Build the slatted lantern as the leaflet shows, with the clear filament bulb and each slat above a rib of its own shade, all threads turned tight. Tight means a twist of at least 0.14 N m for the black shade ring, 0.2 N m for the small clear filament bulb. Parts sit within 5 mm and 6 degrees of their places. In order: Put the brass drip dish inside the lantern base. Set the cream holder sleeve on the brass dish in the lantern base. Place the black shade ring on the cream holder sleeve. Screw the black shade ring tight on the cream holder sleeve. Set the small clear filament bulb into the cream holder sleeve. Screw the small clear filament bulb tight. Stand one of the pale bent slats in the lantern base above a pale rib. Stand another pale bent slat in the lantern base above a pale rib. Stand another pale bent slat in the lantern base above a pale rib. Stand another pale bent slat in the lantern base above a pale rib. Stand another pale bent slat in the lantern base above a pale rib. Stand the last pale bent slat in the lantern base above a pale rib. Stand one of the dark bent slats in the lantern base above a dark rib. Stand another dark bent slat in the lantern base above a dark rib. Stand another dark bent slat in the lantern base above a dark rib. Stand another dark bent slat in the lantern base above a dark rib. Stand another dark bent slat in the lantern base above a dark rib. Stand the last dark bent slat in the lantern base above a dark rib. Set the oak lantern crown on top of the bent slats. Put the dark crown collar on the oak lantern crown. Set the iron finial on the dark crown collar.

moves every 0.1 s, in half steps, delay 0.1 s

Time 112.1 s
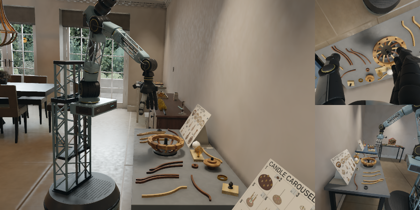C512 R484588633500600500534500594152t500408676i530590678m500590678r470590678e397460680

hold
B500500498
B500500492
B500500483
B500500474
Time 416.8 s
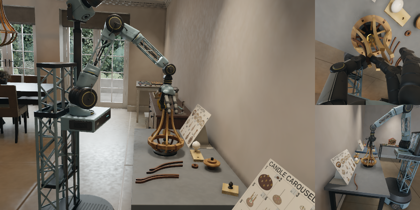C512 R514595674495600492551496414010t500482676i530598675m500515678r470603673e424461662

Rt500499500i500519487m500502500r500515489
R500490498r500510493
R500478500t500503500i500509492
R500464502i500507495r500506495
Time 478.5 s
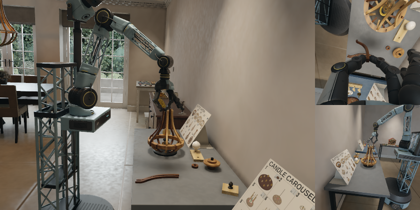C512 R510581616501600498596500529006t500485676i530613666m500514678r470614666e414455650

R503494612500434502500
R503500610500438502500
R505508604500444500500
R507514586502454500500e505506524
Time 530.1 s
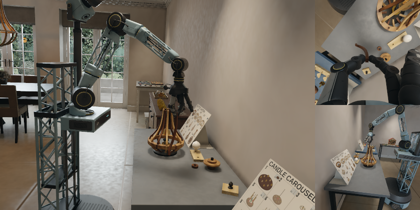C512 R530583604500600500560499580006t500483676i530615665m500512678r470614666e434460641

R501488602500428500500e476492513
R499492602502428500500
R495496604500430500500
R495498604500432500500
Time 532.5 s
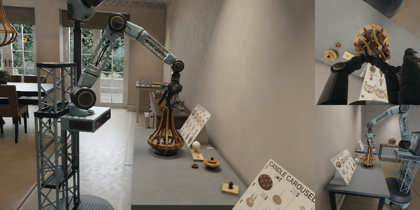C512 R524588659491600497449498586003t500484675i530608670m500511678r470602673e431461651

R498502502r500497501
hold
Rr500497501
Rr500496501
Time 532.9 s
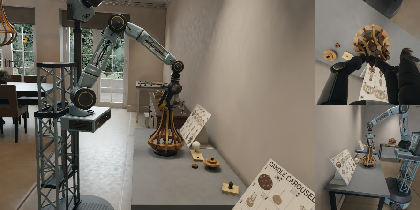C512 R524589660491600497449498586003t500484675i530603673m500511678r470597675e431461652

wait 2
R500504500
R502508500
R502510500
R500510498
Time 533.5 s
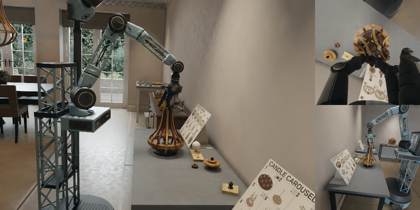C512 R524589660491600497449498586003t500484675i530603673m500511678r470594676e431461652

R498510498
R500508500
hold
R500502500
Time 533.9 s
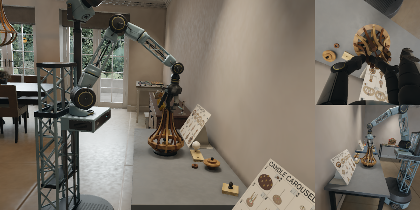C512 R524591660491600497449498586003t500484675i530603673m500511678r470594676e432462652

hold
hold
R498506500
R498512500
R500514500
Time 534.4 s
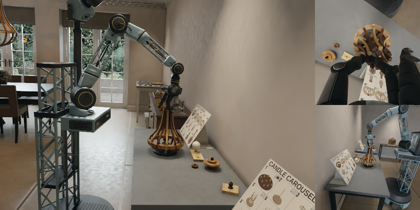C512 R524592660491600497449498586003t500484675i530603673m500511678r470594676e433462652

R502512500
R500508500
hold
hold
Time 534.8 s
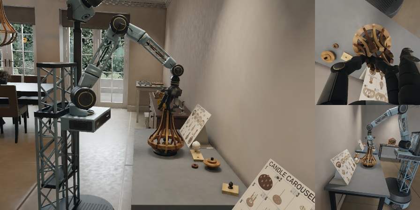C512 R524595660491600497449498586003t500484675i530603673m500511678r470594676e434463653

hold
Rt500510496m500484493
R500502500t500505498i500502499m500492497
Rt500499500i500501500m500500501
Rm500501500
Rt500499500
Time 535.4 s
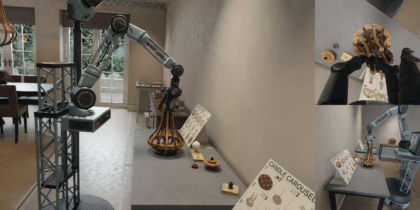C512 R524595660491600497449498586005t500484675i530603673m500512678r470594676e434462653

Rt500499500i500499501m500500499
Rt500498500i500501499m500502499r500504498
Rt500494500i500506496m500507500r500509496
Rt500494500i500513491m500508500r500519490
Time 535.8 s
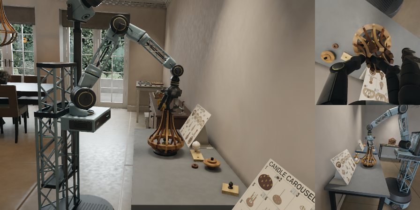C512 R524595660491600497449498586009t500482676i530603673m500514678r470596675e434463653

Rt500496500i500514490m500505500r500517490
R500496500i500512491r500515490
R500484500t500496500i500510492m500504500r500512491
R502470498t500493500i500507494m500507500r500509493
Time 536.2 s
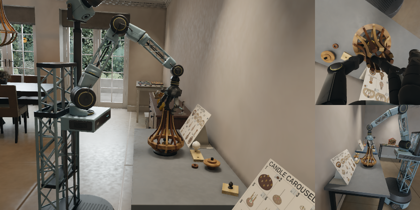C512 R524595660491600497449498586020t500477676i530618662m500520678r470615664e434463653

R506462496500502500500t500490500m500510500r500507495
R514462490500506500500t500488500i500502498m500511500r500504497
R529468479502510500500t500488500i500503497m500512500
R543476467502512500500t500488500i500504496m500512500
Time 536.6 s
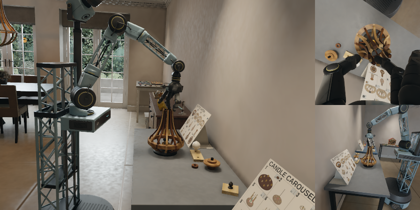C512 R526587659492600497451499587042t500467676i530622660m500531678r470625657e432461651

R551490458500514498500t500488500m500512500r500502498
R551498458500516498500t500488500i500504496m500511500e534518507
R551504460500516498500t500487500i500503497m500511500r500503497
R551510460500516498500t500487500m500512500
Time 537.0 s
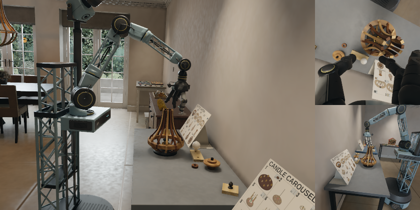C512 R536585651492600499461498592069t500453676i530622660m500545678r470623659e438464651

R549516460500516498500t500487500m500512500
R547520461500516498500t500487500m500512500
R547524463500516496500t500488500i500503497m500512500
R547528463500518496500t500488500m500512500
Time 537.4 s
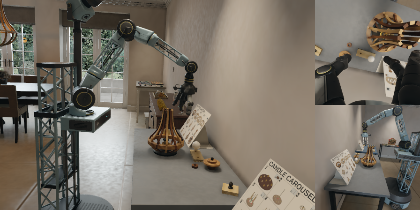C512 R547588643493600500472498596098t500439676i530621661m500559678r470622659e447469651

R545530465500516498500
R545532465500516498500i500503497
R543536467500516496500
R541536467500516496500i500503497
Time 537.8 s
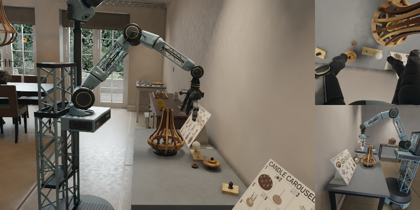C512 R555594636494600500482499598116t500430676i530619662m500569678r470622659e457475650

R539538469500516496500i500503497e542534503
R539542469500516498500i500503497
R539544471500516496500i500503497
R537544469500516496500
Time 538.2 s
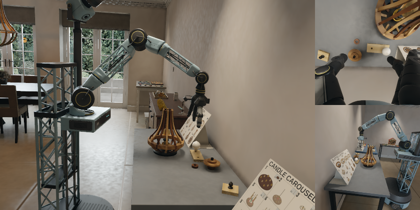C512 R565603629495600501496499600117t500429676i530617664m500569678r470622659e466482650

R535544471500516498500
R535546473498514498500
R535548473498514496500i500506495
R533548473500514496500
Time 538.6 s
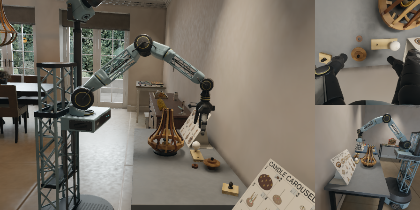C512 R573613623497600501507500600117t500429676i530615665m500569678r470622659e474490648

R531550473500514498500
R531552475500514498500i500505496e536542497
R529552477500514496500i500505496
R529552477500512496500i500505496
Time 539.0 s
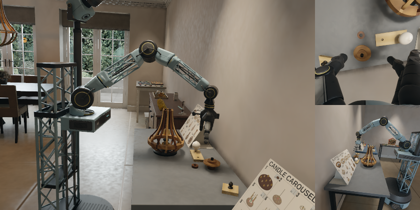C512 R580624618498600501517499598117t500429676i530619662m500569678r470622659e483499646

R527552477498512498500i500504496
R529554479498512498500
R527554479500512498500
R525554479500512498500
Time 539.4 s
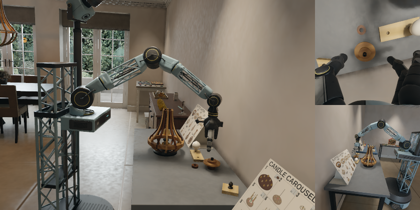C512 R586635613499600500526500596117t500429676i530624658m500569678r470622659e490509644

R520550483500510498500
R516540490500508498500e516534500
R510526492
R504516496
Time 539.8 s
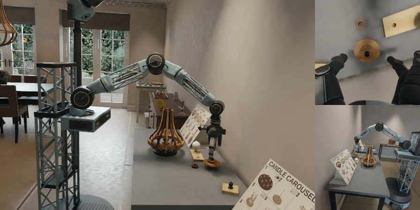C512 R590645610500600500533500594117t500429676i530624657m500569678r470622659e495518642

R502506498
R500502498500500498500
hold
hold
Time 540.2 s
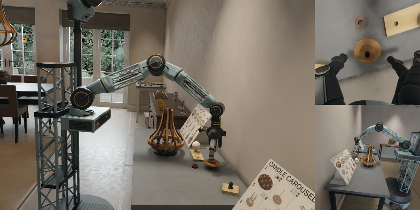C512 R591646609500600500533500594117t500429676i530624657m500569678r470622659e496520642

R500510502
R500522502
R500534500
R500540500
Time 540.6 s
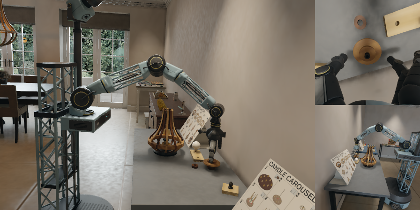C512 R591649609500600500533500594117t500429676i530624657m500569678r470622659e496521642

R498542500
R500538500
R500528500
R500520500
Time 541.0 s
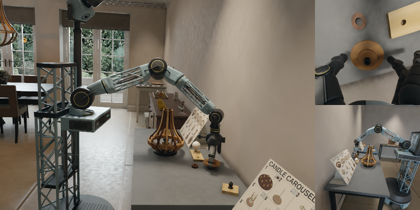C512 R591658609500600500533500594117t500429676i530624657m500569678r470622659e498525641

R500510500
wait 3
Rt500503500m500497500r500502498
Rt500507500m500493500
Rt500510500m500490500
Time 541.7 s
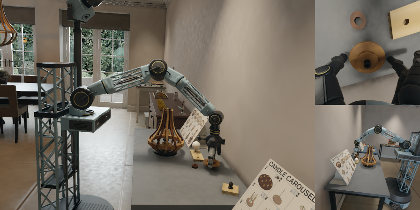C512 R591660609500600500533499594117t500429676i530624657m500569678r470622659e499527641

Rt500510500m500489500r500503497
Rm500489500
Rt500497500m500496500
Rt500503501i500495504m500486500r500501499
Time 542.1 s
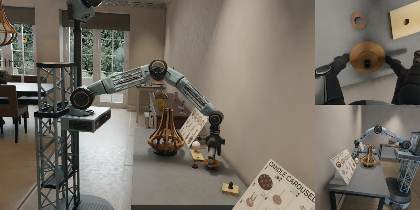C512 R591660609500600500533499594099t500437676i530624657m500560678r470621660e499527640

Rt500512501i500493506m500475499r500497502
Rt500517500i500492506m500474498r500494505
Rt500520499i500492506m500471496r500493505
Rt500522499i500492506r500495504
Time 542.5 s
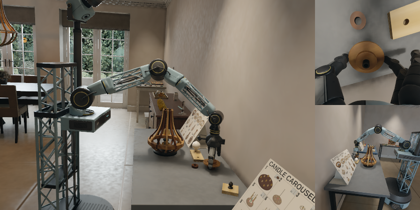C512 R591659610500600500533500594097t500435676i530618662m500556678r470615665e499527641

Ri500492505m500471496r500496503
Ri500492505r500494504
R500492500t500520499i500492505m500470496r500497502
R500480500i500492505
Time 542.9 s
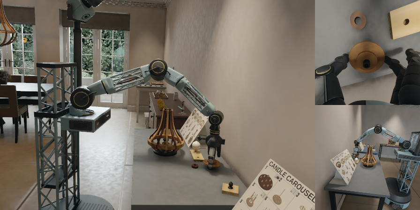C512 R591660609500600500533500594096t500437676i530608669m500557678r470609669e499527641

R494460504i500492504r500499501e486474514
R482438515i500491504
R467414527i500493503r500499500
R457394535
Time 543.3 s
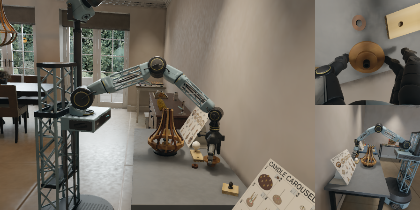C512 R589652611501600501533499594096t500437676i530599674m500556678r470607671e496521643

R447384542
R443384548498500502500e429408538
R439386550e425412540
R438388552e421416534
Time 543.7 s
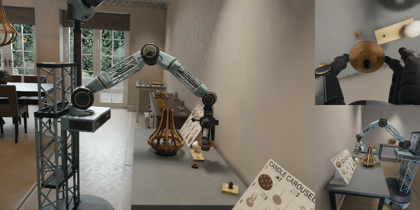C512 R579630619501600500533500594096t500437676i530595676m500557678r470601675e483501649

R436390552e417418529
R432394556e413424525
R430398560e411426523
R426402562e407430519
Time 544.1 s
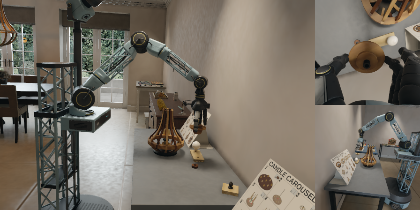C512 R565607630501600500533500594096t500437676i530595676m500557678r470601675e465484655

R422406564e402434513
R418412569500500502500e400440507
R414420573e398444501
R410430575e400448495
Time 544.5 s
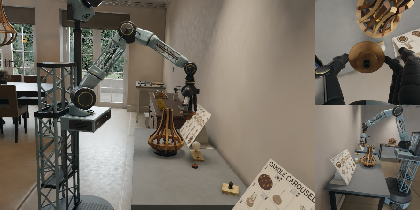C512 R549588643501600500533500594096t500437676i530595676m500557678r470601675e445469658

R406446579e404454489
R402464583e409462485
R412486573e428472486
R434508554e456484493
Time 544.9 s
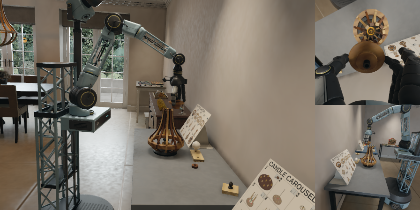C512 R530576660501600500533500594096t500437676i530595676m500557678r470601675e424459655

R461520533
R482520517
R492512506
R498506500
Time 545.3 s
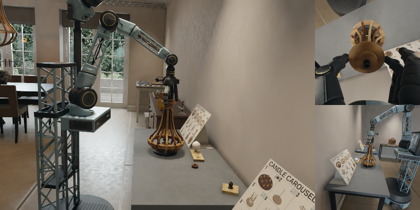C512 R520579668501600499533500594096t500437676i530595676m500557678r470601675e417457655

hold
hold
hold
R500504500502500500500
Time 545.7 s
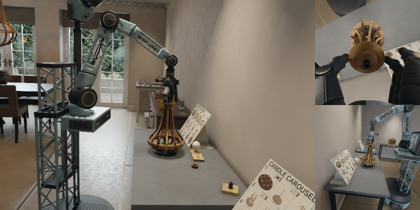C512 R519580668500600500533500594096t500437676i530595676m500557678r470601675e418457655

R500510498504500498500
R500510498
R498506500502500500500
R498506500
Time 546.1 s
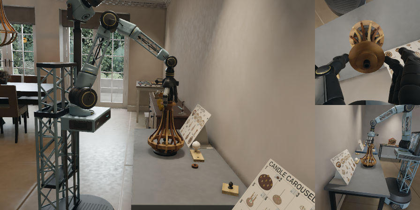C512 R520582668501600501533498594096t500437676i530595676m500557678r470601675e418457655

R500508500
hold
hold
hold
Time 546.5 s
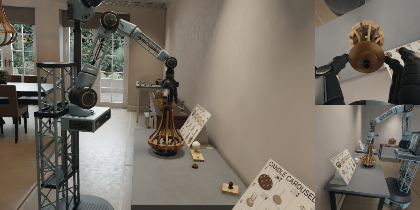C512 R520583668501600502533498594096t500437676i530595676m500557678r470601675e419457655

R500508498
R500518500
R500528500
R500532500
R500526498
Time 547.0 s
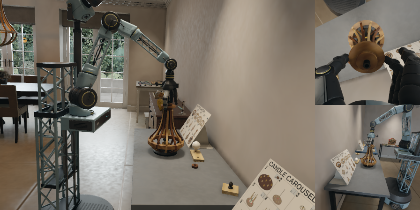C512 R520587668501600502533498594096t500437676i530595676m500557678r470601675e420458656

R500516500
R498506500
hold
hold
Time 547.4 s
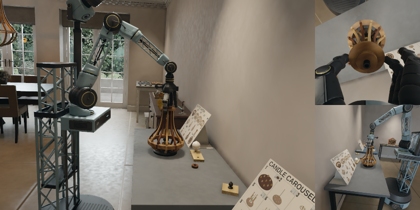C512 R520591668501600502533498594096t500437676i530595676m500557678r470601675e422459657

hold
Rt500510500m500484499r500504498
Rt500501500m500500501r500501500
Rt500499500m500501500
hold
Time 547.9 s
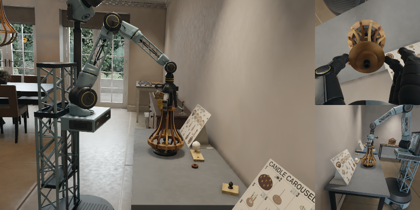C512 R520591668501600502533498594098t500436676i530595676m500558678r470602674e422459657

R500502500t500499501m500500499
Rt500498500i500502499m500501500r500503498
Rt500493501i500507497m500505500r500507496
Rm500505500
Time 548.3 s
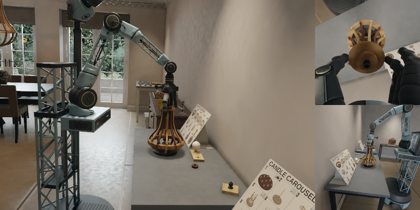C512 R520591668501600502533498594102t500434676i530595676m500559678r470599676e422459657

Rt500494500i500511494m500505500r500509494
Rt500496500i500515491m500507500r500514490
Ri500516490r500511493
Ri500513491r500517487
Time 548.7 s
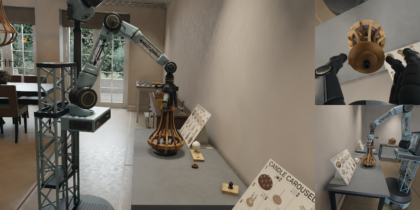C512 R520591668501600502533498594115t500428676i530607670m500566678r470606672e422459657

Ri500510492r500511491
Rt500501499i500507494r500509493
Rt500502499i500505496r500505496
R500492500t500504499m500497500r500504497
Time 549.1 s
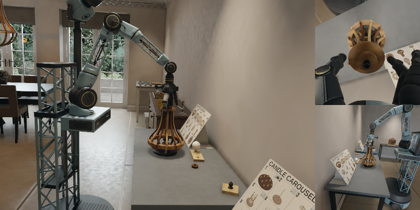C512 R520591668501600502533498594120t500426676i530622659m500569678r470621660e422459657

R500478500t500507500m500493500
R500458500t500509500m500490500
R500440500t500510500m500489500
R508434492500502500500t500508500m500489500
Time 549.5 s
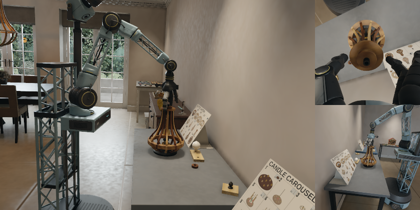C512 R519586668501600502533498594108t500432676i530624657m500563678r470624657e420458656

R517442479500508500500t500507500m500488500e488496492
R535464457500518500500t500506500m500488500
R552496434498528502500t500507500m500488500
R565528416498534502500t500508500m500488500
